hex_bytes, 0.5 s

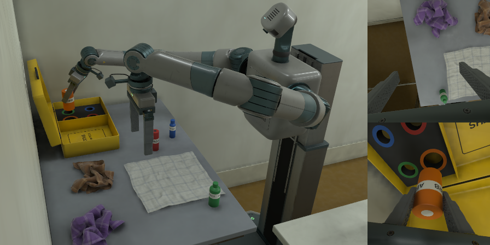R -529 887 1765, -50 86 9, -18 0 -98, 53. L -104 659 1049, 0 100 0, -37 0 93, 128. Base. Camera 1045, 2 49 87, 100 -4 0

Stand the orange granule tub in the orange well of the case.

8A28178F3800800800A02800800800800800800000800800800
